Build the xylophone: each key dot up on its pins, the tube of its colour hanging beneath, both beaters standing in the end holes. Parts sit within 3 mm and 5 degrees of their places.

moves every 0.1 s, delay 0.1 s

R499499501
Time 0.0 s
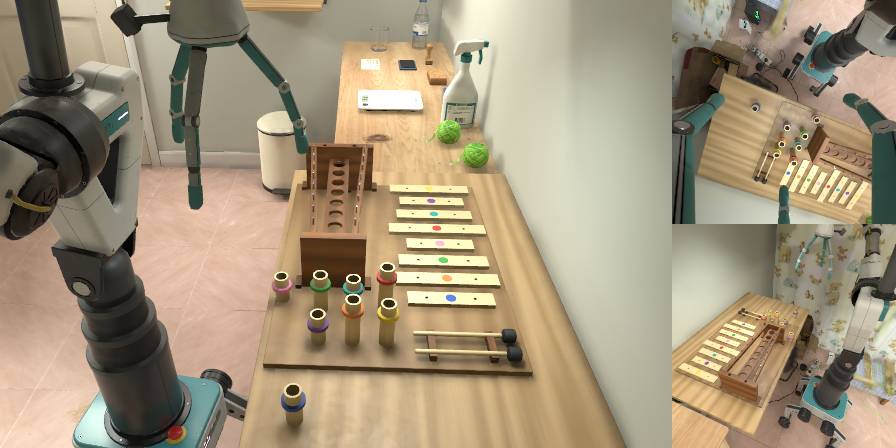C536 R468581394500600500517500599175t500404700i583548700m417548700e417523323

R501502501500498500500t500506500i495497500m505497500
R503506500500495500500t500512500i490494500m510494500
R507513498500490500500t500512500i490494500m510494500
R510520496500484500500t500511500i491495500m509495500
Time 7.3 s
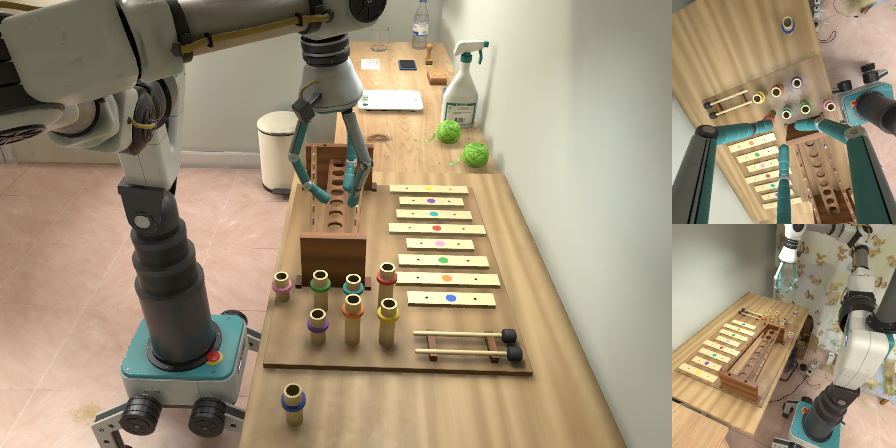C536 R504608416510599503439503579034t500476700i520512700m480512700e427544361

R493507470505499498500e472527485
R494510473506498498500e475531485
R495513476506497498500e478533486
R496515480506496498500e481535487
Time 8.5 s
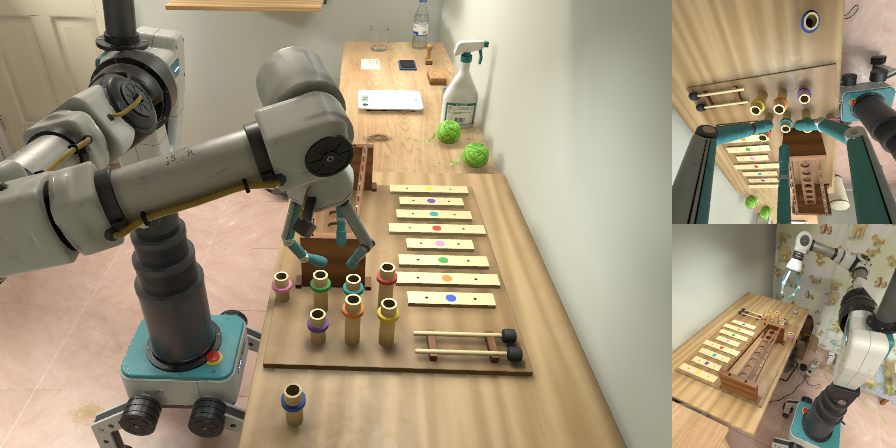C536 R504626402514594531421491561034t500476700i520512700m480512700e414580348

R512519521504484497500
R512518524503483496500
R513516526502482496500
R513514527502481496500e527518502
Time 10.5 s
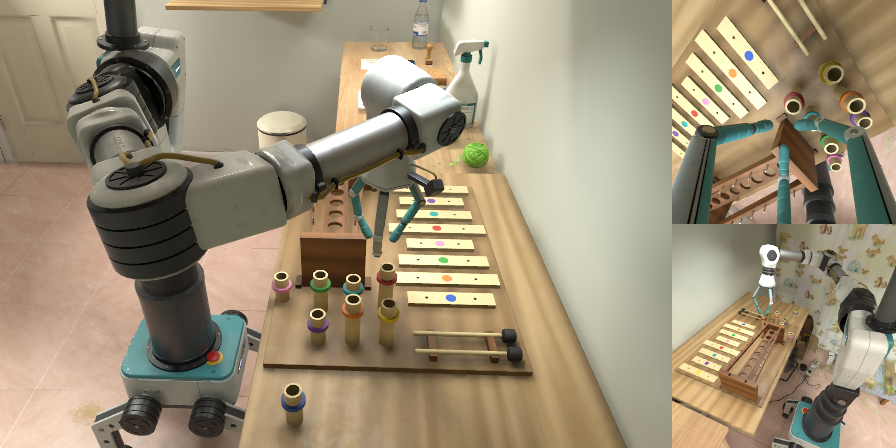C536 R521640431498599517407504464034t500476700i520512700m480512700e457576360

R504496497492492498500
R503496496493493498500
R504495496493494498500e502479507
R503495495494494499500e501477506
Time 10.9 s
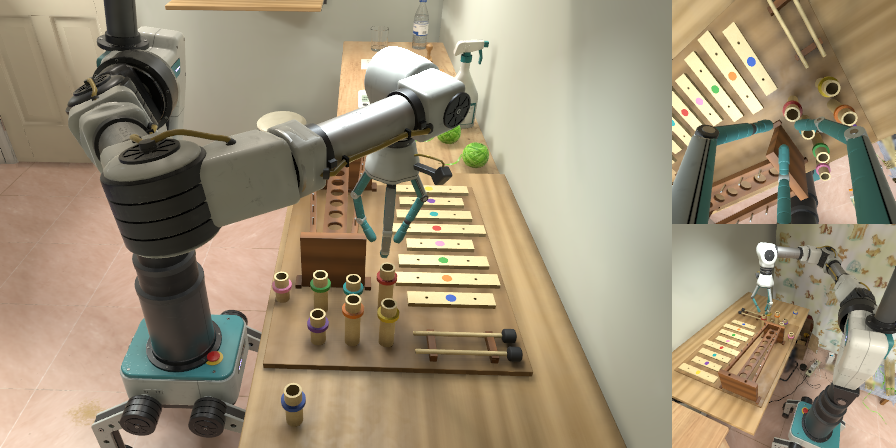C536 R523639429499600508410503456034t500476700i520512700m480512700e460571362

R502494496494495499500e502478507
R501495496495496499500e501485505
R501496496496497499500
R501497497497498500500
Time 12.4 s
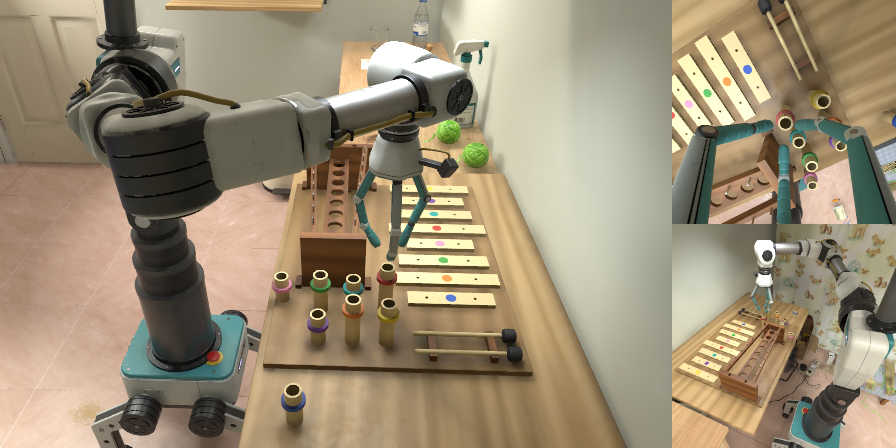C536 R524641426500600500413500450034t500476700i520512700m480512700e461565364

R499526500
R499523501
R499515501500500500500
R499507501
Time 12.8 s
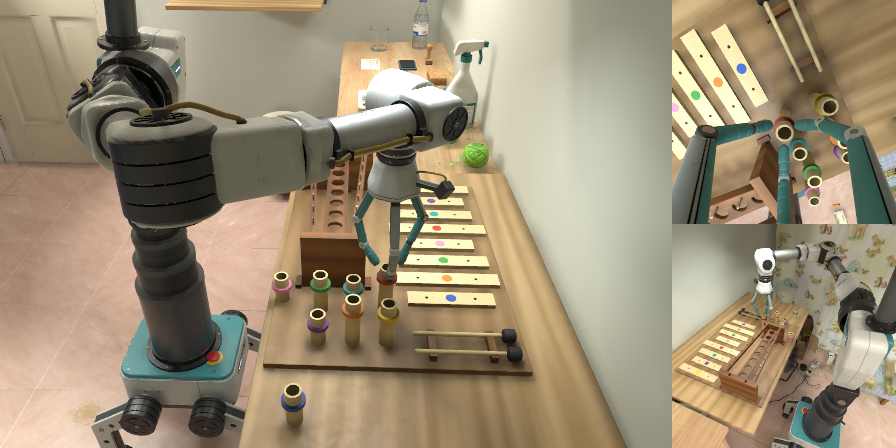C536 R524650425500600499414500449034t500476700i520512700m480512700e461568364

hold
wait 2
Rt500503500i497498500m503498500
Rt500505500i495497500m505497500
Rt500505500
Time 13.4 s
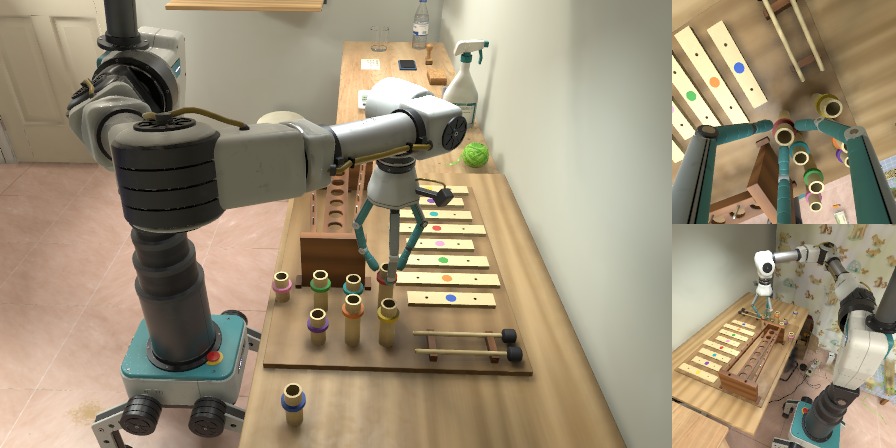C536 R524651425500600500414500449031t500478700i519511700m481511700e461568364

Rt500505500i495497500m505497500
Rt500502499i497498499m503498499
Rt500506498i491495497m509495497
Rt500511496i485491494m515491494
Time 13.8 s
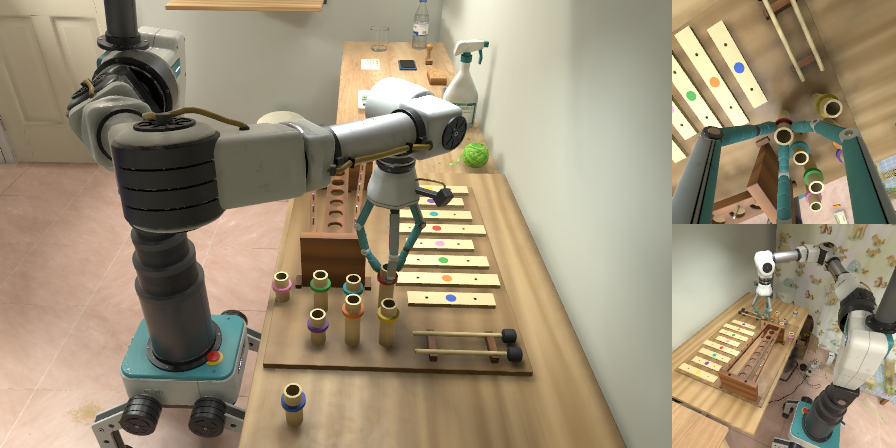C536 R524651425500600500414500449023t500482699i515509700m485509700e461568364

Rt500514496i483490493m518490493
R499497502t500513496
R500491503
R502482508
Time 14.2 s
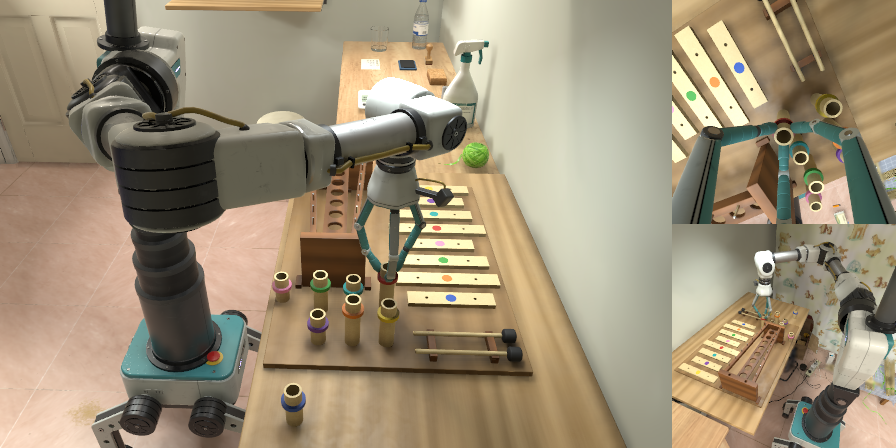C536 R524651426500600500414500449020t500483699i514508699m486508699e461568364

R505473522
R507468537e521479520
R506465550
R504464556
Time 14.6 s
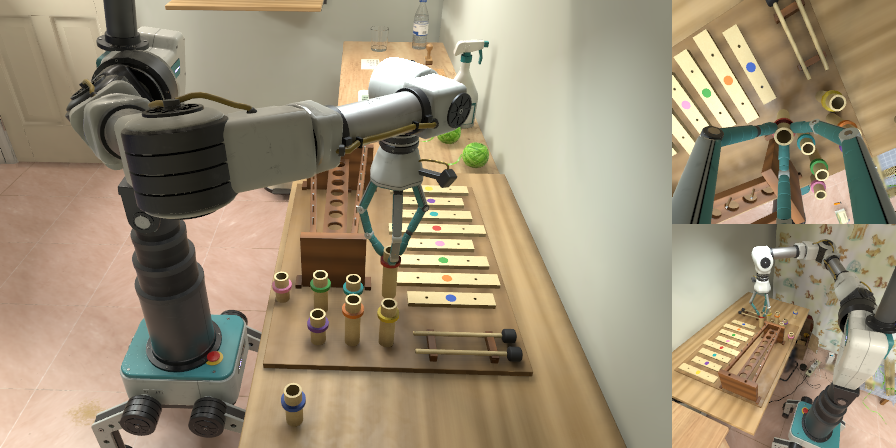C536 R526642433500600500414500449020t500483699i514508699m486508699e468561370

R501464559
R498465560
R495465561e524476536
R492467561500501501500e522476537
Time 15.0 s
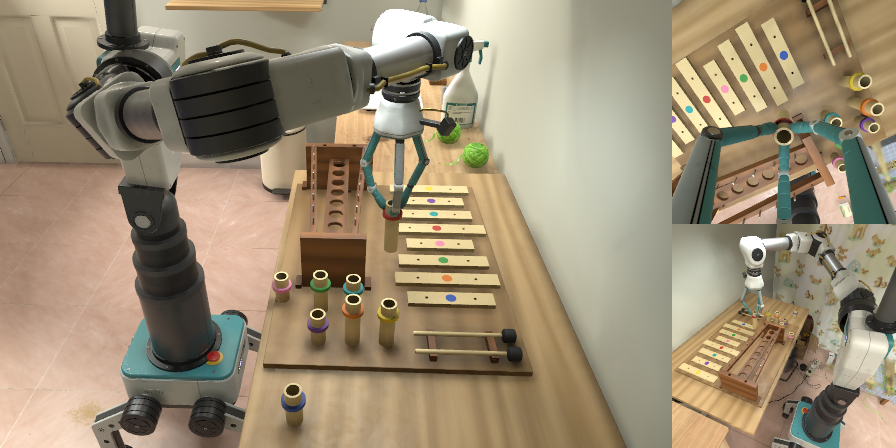C536 R527630453500600499414500449020t500483699i514508699m486508699e477553382

R490468562e521476540
R488470562e520479541
R486472563e518480542
R484475563e516481543
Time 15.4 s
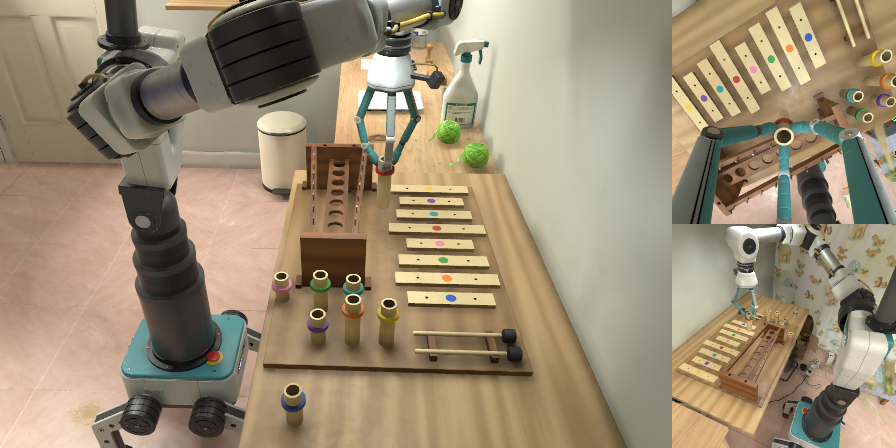C536 R523620474499600499413499450020t500483699i514508699m486508699e485544398

R482478564e514482545
R479482564e513484546
R477488564e512487547
R475494564e511489548
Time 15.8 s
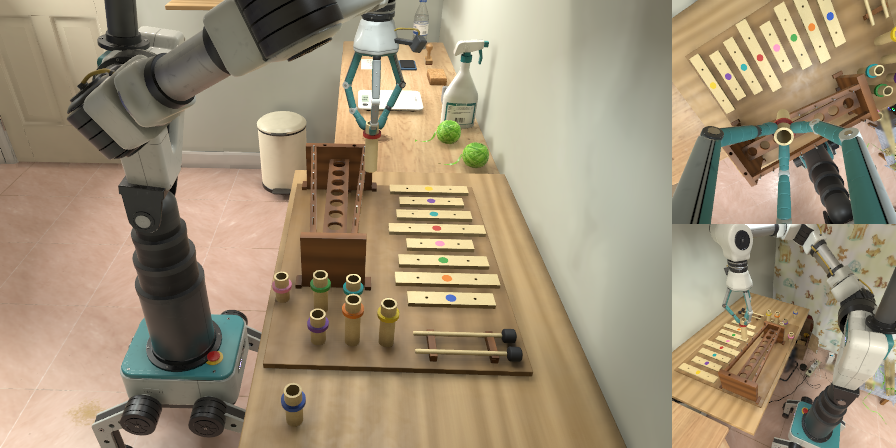C536 R517613496499600499413499450020t500483699i514508699m486508699e489537415

R473504562e511494548
R472513559e511498547
R474526551e512505541
R477535541501500501500e512510534
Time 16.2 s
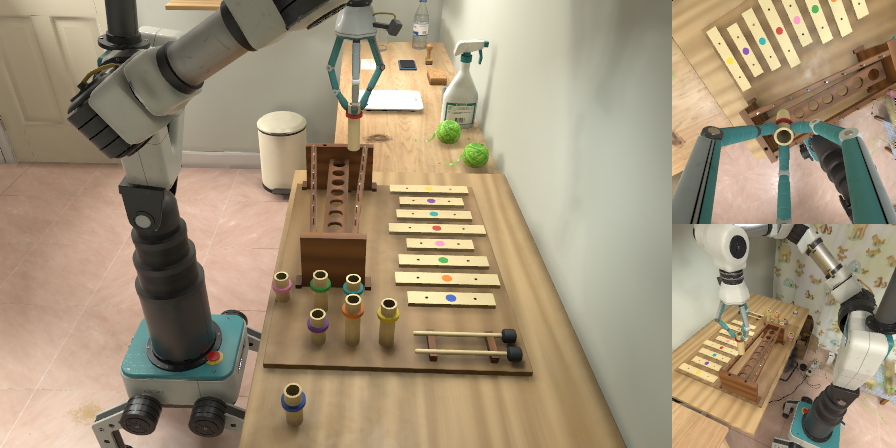C536 R508615517499600499413499450020t500483699i514508699m486508699e493536432

R484536526
R490530514
R495518506
hold
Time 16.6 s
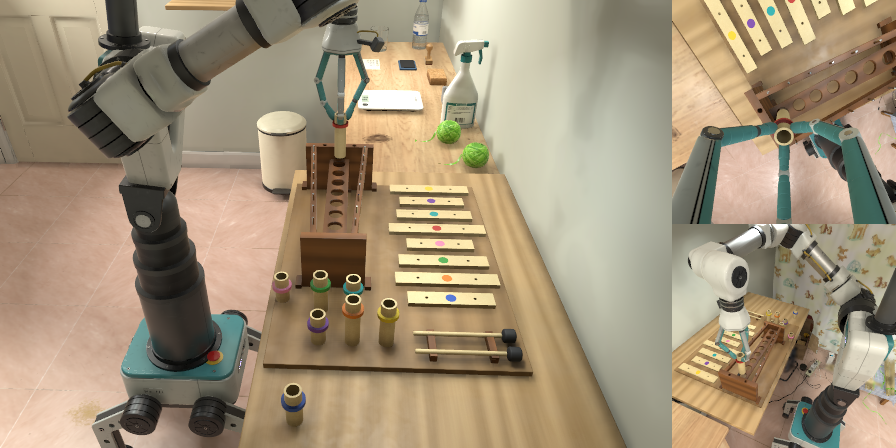C536 R503625525498600499413498450020t500483699i514508699m486508699e495538438

hold
hold
hold
R499501500
R499504499499500499500
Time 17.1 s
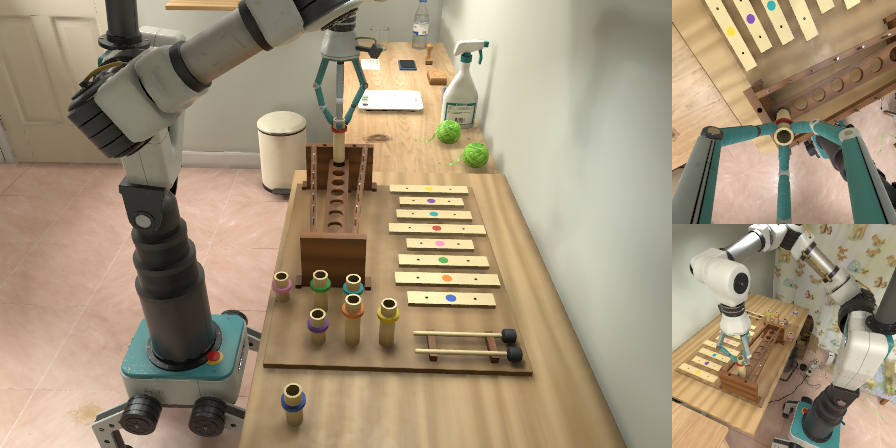C536 R503628525498600500413499450020t500483699i514508699m486508699e496539438

R499508499
R499512500
R499521501
R500529501t500511496i483491493m516489493
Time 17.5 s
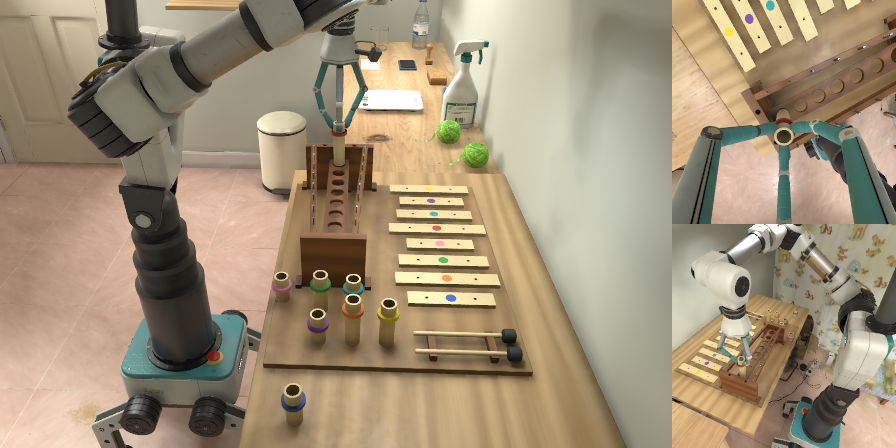C536 R503631525499600499413499450020t500483699i514508699m486508699e497541439

R499536501
R499538501
R499535501
R499528501i484491494m518491493
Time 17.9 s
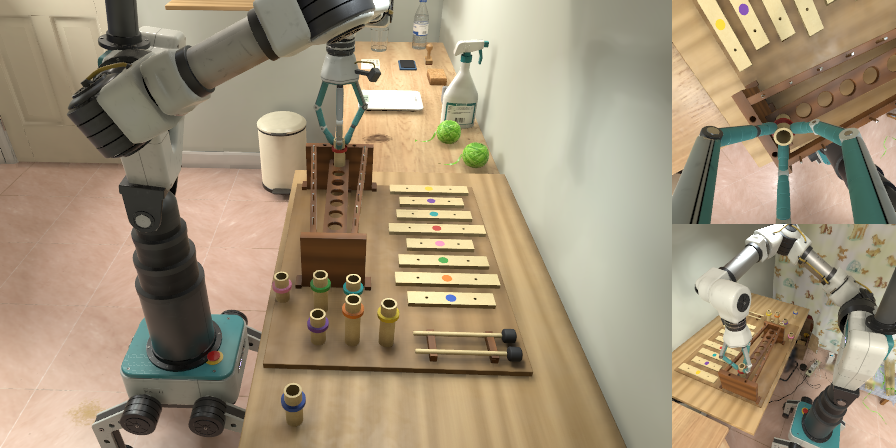C536 R503643525499600499413499450020t500483698i513508699m485507699e500547441

R499517501
hold
hold
hold
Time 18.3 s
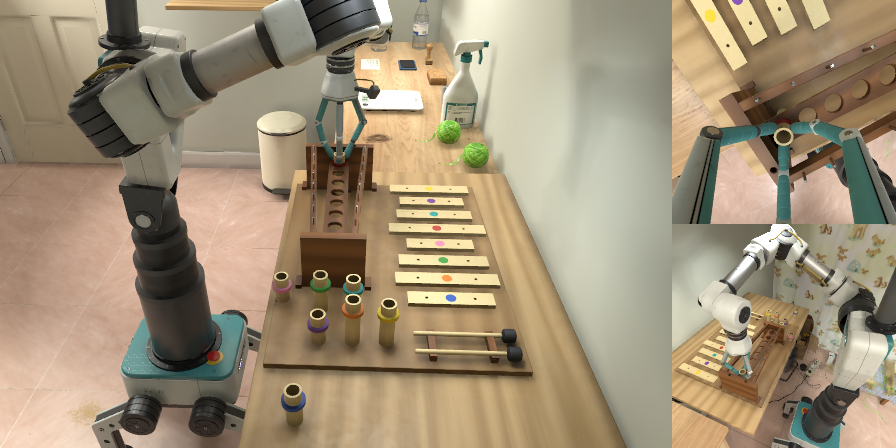C536 R503649525499600499413499450020t500483698i514508699m486508699e501549441

hold
R499498501t500506499i492495497m509495497
R499496501t500500499i500500501m500500501
R499488501t500499500i501501500m499500500
R499481499t500499500i501501500m499501500e495490495
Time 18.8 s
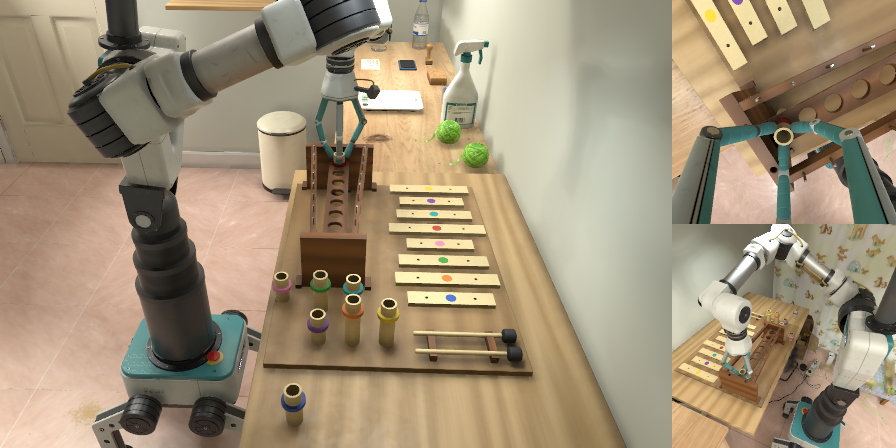C536 R503648525499600499413499450023t500482698i515509700m484509700e501548441

R500474490t500498500i501501499m499501499
R500472477500501500500t500497500i502501500m498501500
R501474459500502500500t500497500i503501500m497501500
R501479445500503500500i504502500m496502500
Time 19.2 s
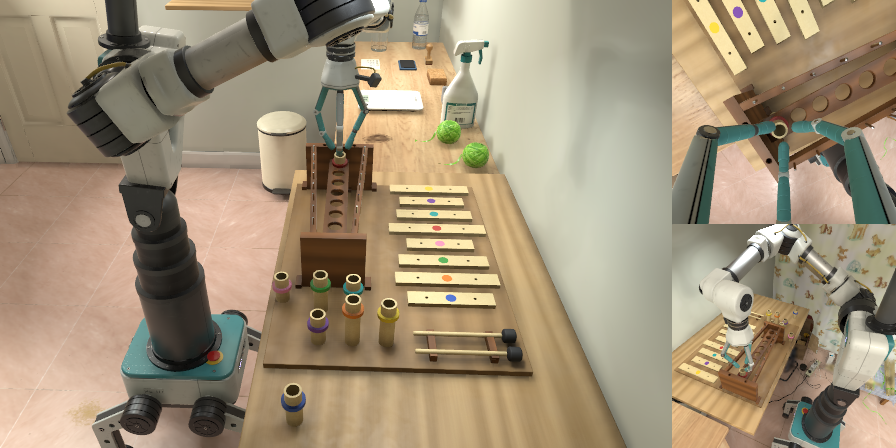C536 R503639518499600499413499451028t500479698i517510699m482510700e497543433

R502484435500503500500t500499501m497502500
R501489431500503500500t500499501e477500432
R502493430499503500500t500499501e474503433
R502495430499503500500t500499500e471507435
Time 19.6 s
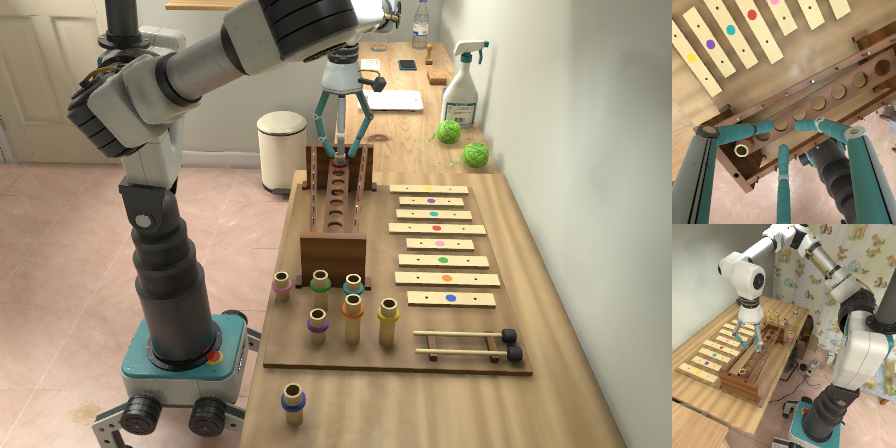C536 R504635495500600500411500454033t500477699i520512699m479511700e490543409

R502497431499503500500e469512436
R502499431499503500500e465515437
R501500431499503500500e462518440
R501502430499503500500e459522442
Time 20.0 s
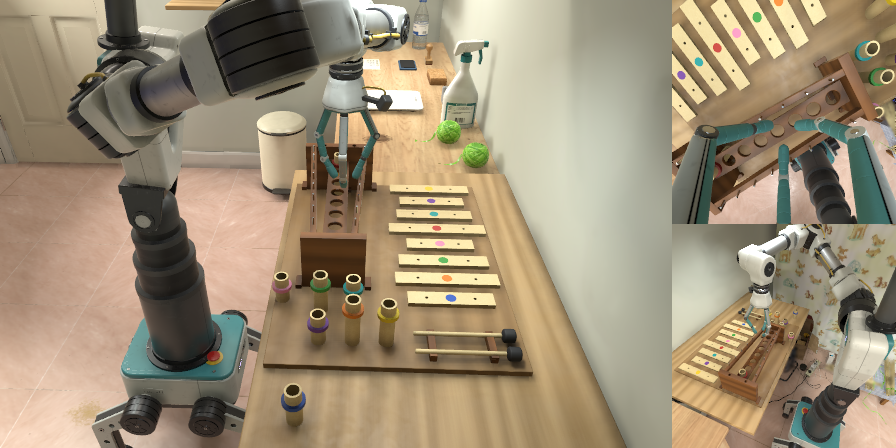C536 R506635470500600500410500457034t500477699i520512699m479511700e479547387

R501502430499503500500e456524445
R502504430499503500500e454526449
R502505431499503501500e454528454
R502507431500503500500e453530460
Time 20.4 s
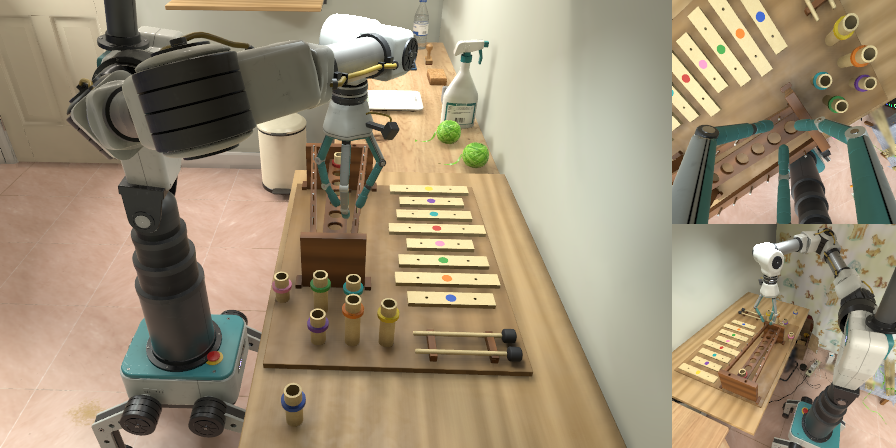C536 R507636446500600500408500461034t500477699i520512699m479511700e463556369

R502507431500503500500
R501508431
R502510433499503500500
R502511438
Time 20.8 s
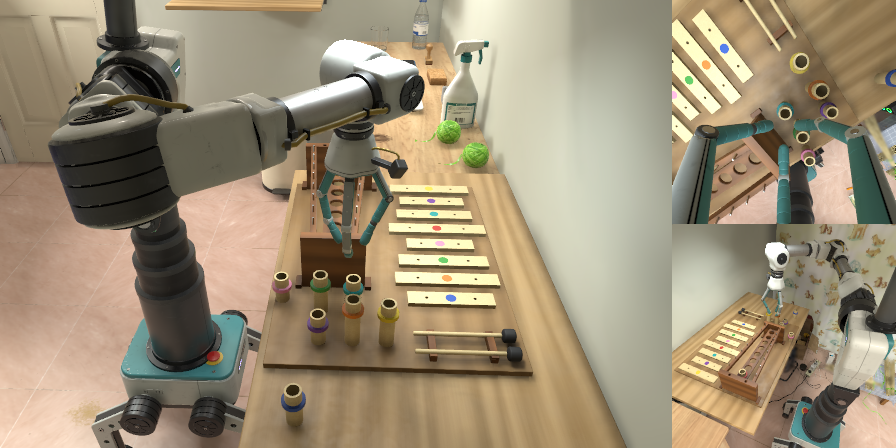C536 R508639422500600501407500463034t500477699i520512699m479511700e447567357

R501512451
R500511466
R500507482
R500503493
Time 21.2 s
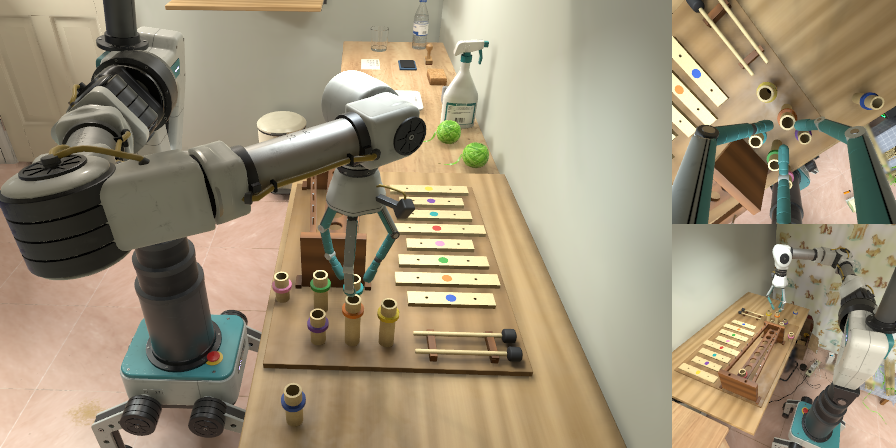C536 R509644407499600501406500465034t500477699i520512699m479511700e439574353

R499500499
hold
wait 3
R500498502
hold
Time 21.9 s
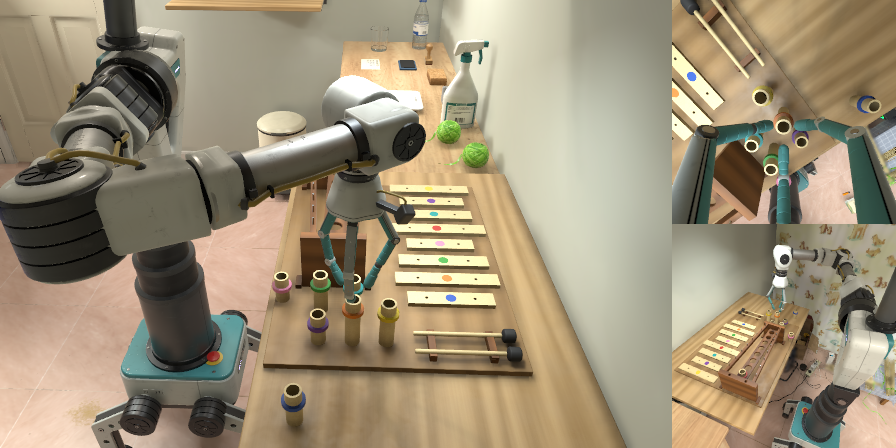C536 R509644407500600500406500465034t500477699i520512699m479511700e439574353

hold
hold
R499508502500501500500e497499499
R499517502500501499500e499503500
R499523502e498509498
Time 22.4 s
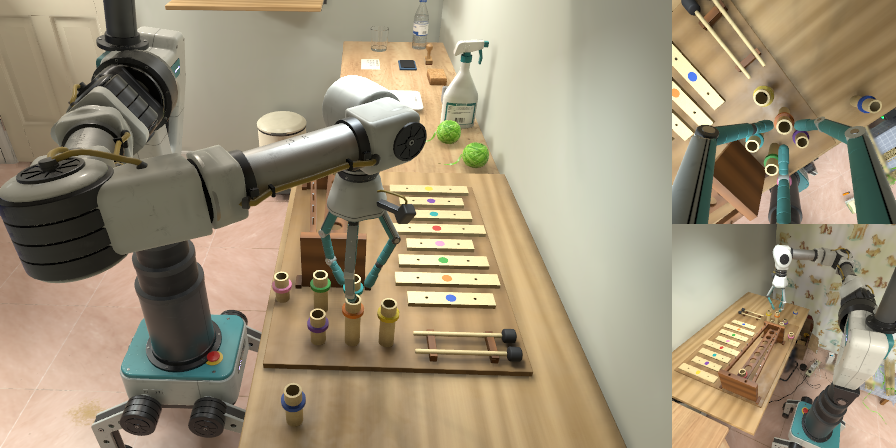C536 R509645407500600500406500465034t500477699i520512699m479511700e439573353

R499523501e499513498
R499516501e499512498
hold
hold
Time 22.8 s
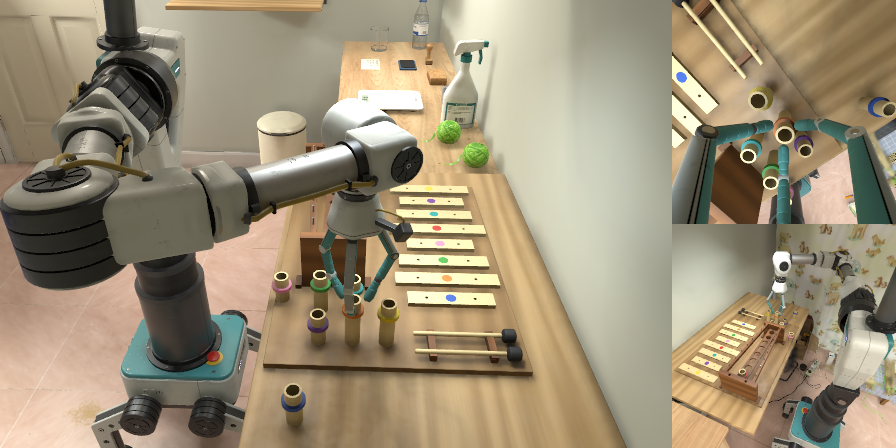C536 R509653407500600500406500465034t500477699i520512699m479511700e439577352

hold
hold
Rt500504500i496498500m505498500
hold
Rt500504500m505498500
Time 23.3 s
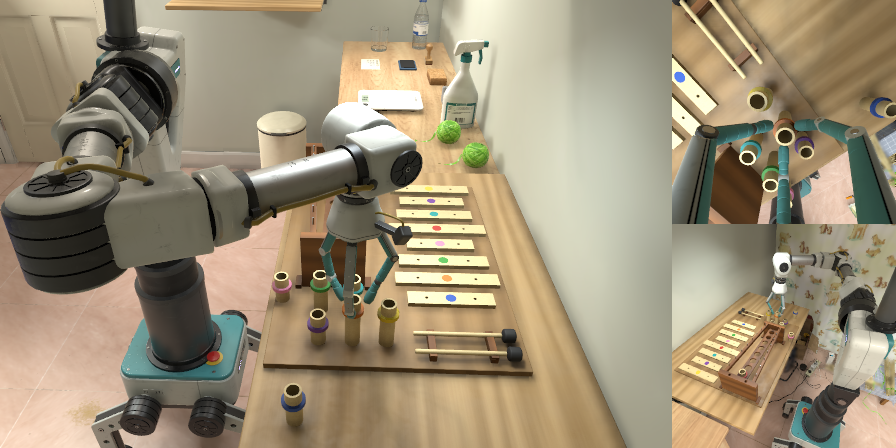C536 R509653407500600500406500465029t500479699i518511699m482511700e439577352

Rt500504500i496498500m504497500
Rt500504500m503498500
Rt500502500m503498499
Rt500506498i492495497m510494496
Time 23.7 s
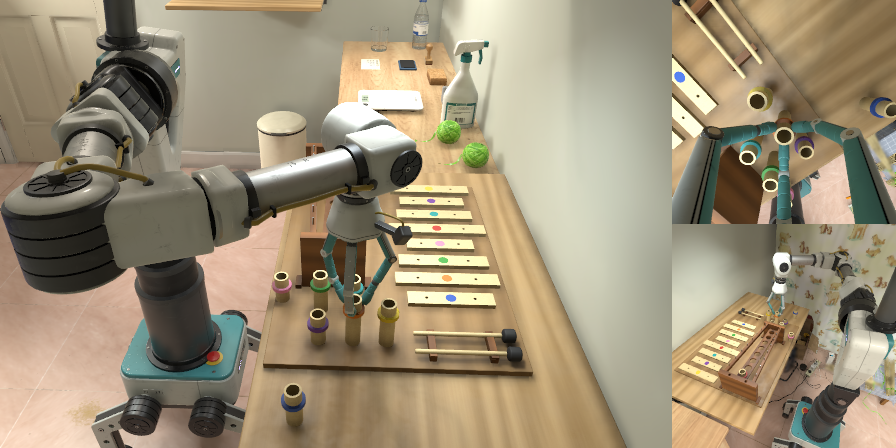C536 R509653407500600500406500465023t500482700i516509700m485509700e439577352

Rt500511496i485491494m516491493
R499493501t500513495i483490493m517490493
R499484502t500512496
R499469506t500511496
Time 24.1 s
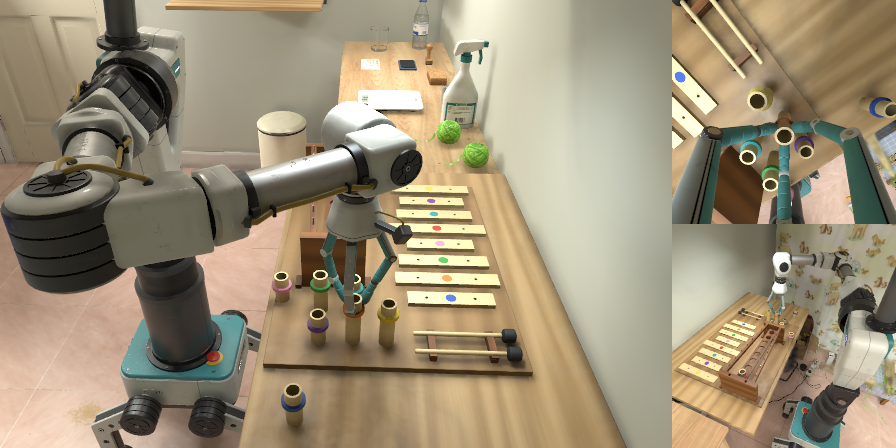C536 R509651407500600500406500465020t500484699i515509699m487508699e439576352

R499454513
R499445524
R498443535e519471512
R497447546499500501500
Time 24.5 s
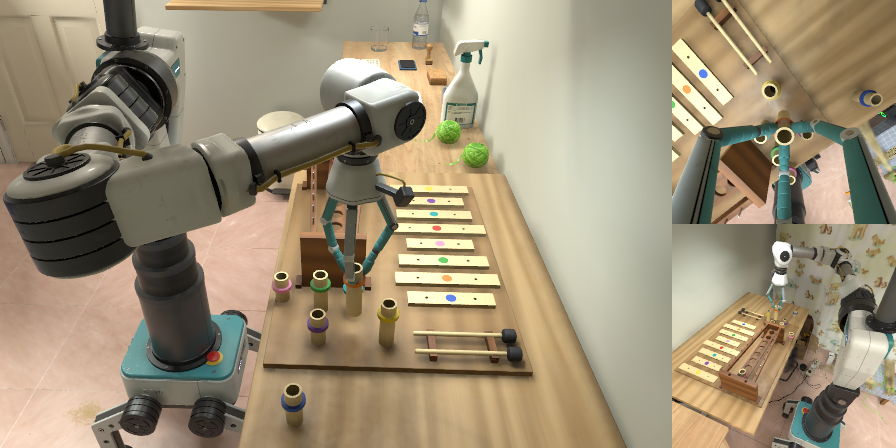C536 R509637412501600500406501466020t500484698i515509699m487508699e441573354

R496452554
R495460560
R495467563
R495474567e534467531
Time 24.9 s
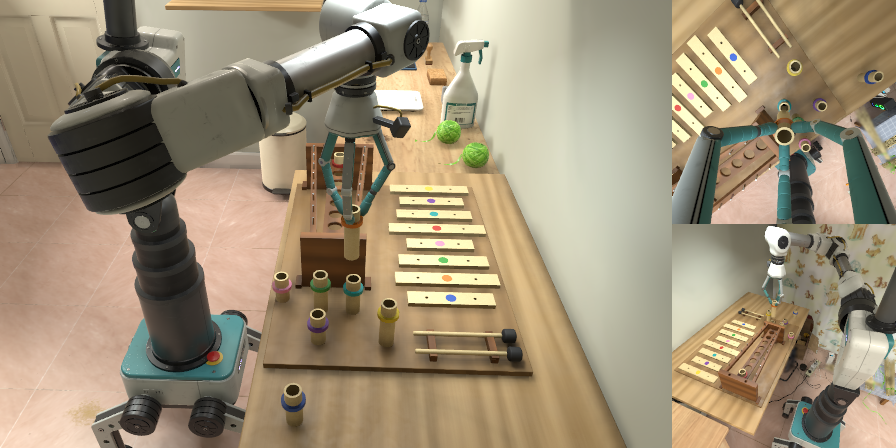C536 R508622430500600499406500466020t500484698i515509699m487508699e452560361

R496480569e535467536
R496486571e536470539
R495492571501500501500e537476542
R495497572e536478545
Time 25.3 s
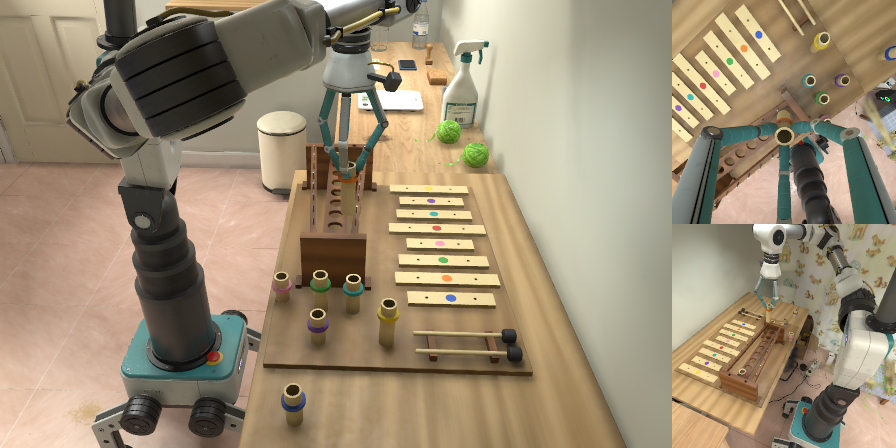C536 R506615457500600499406499466020t500484698i515509699m487508699e468546378

R495501572
R495504572
R495508571
R495511570e531491557
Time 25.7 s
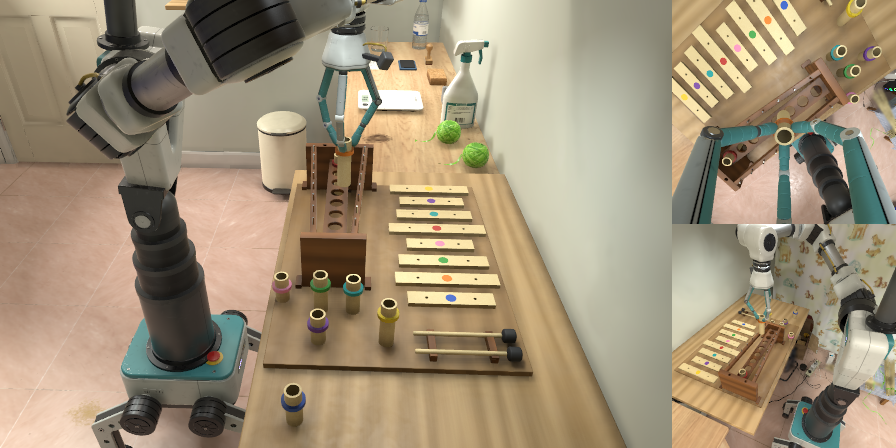C536 R505616481499600499406498465020t500484698i515509699m487508699e481539397

R495515570500500500500e529493558
R495518568e526496559
R495522565e524502557
R496523554501500500500e519505547
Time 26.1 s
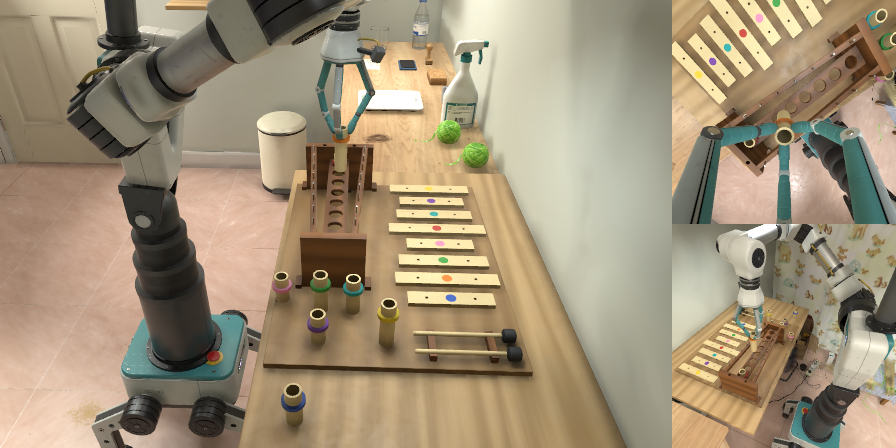C536 R503622504498600498406498465020t500484698i515509699m487508699e490537419

R497522539e516510533
R498516522e509507518
R498510510
hold
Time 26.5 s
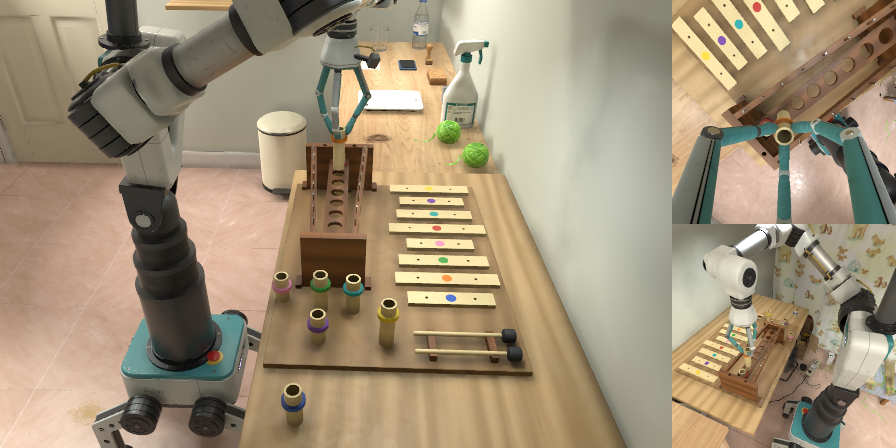C536 R503629515498600499406498465020t500484698i515509699m487508699e494539429

hold
R499499501
Ri483491493m516491494
hold
R498503502
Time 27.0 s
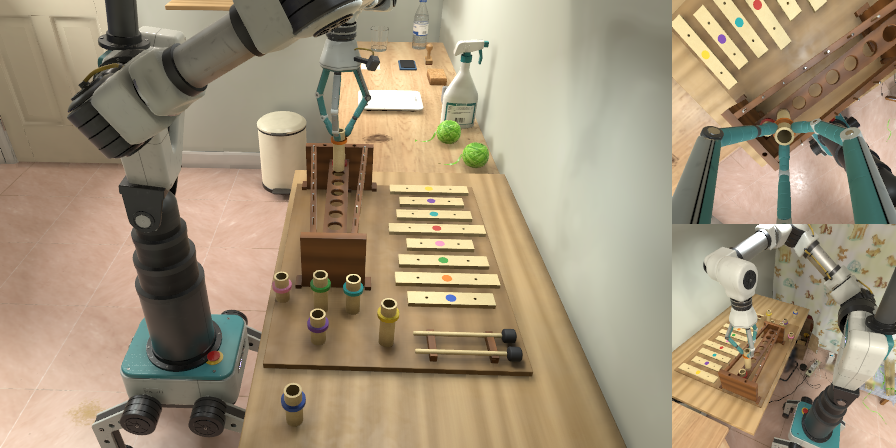C536 R503629515498600499406498465020t500484698i515509699m487508699e494539429

R498508503499500499500
R498517502
R499524502
R499532501
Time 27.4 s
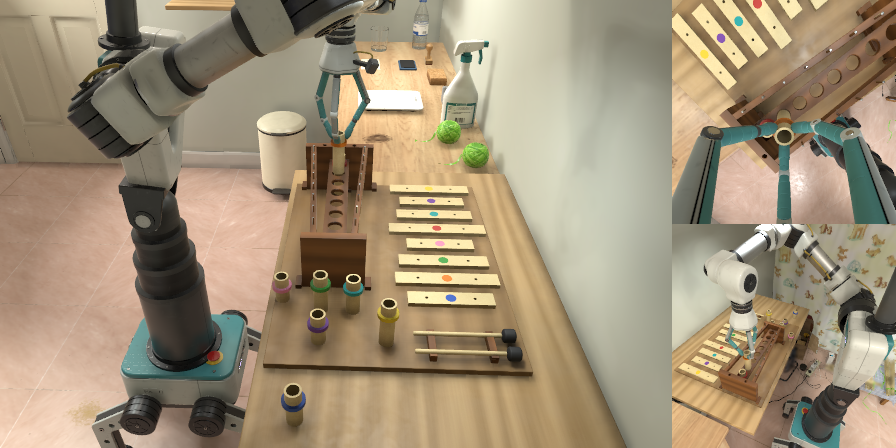C536 R502633515499600498406499465020t500484698i514509699m486508699e495540430

R499538501500500499500
R498537501
R498531501
R499519501
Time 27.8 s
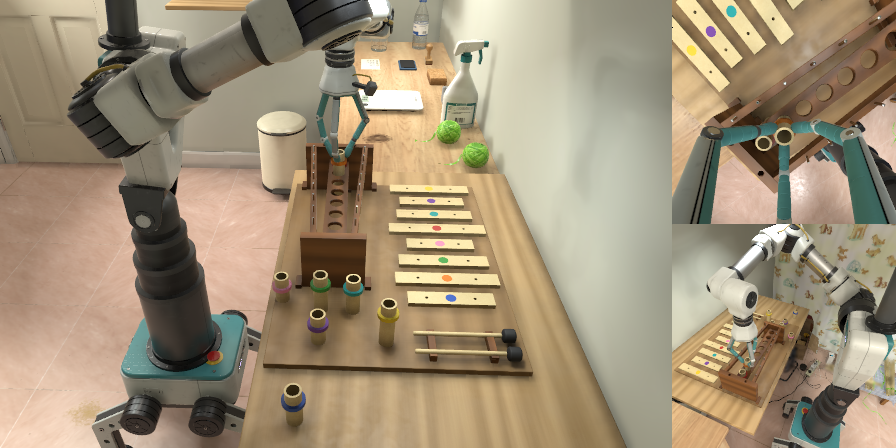C536 R502646515500600498406499465020t500484698i514509699m486508699e498546432

hold
hold
hold
hold
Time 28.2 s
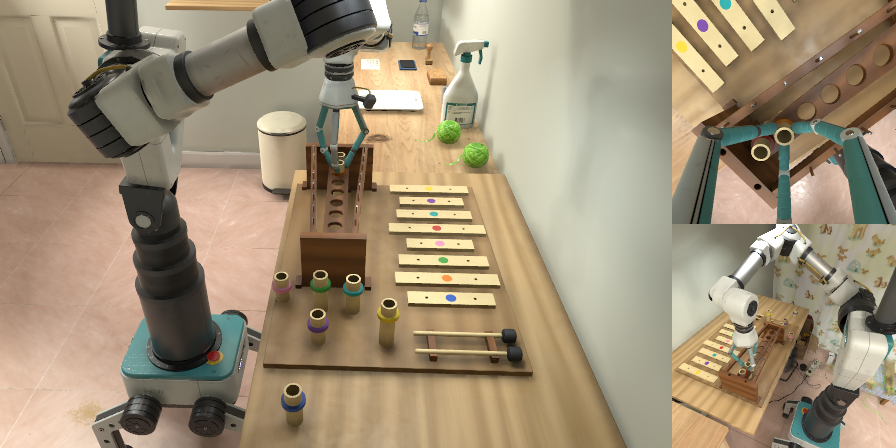C536 R502649515500600498406499465020t500484698i514509699m486508699e499547433

R499498501t500505498i491495497m508495497
R499496501t500499500i500500501m500500501
R499489501i501501500m499501500
R499482500t500499500i501501500m499501500
R501475492t500498500i501501499m499501499
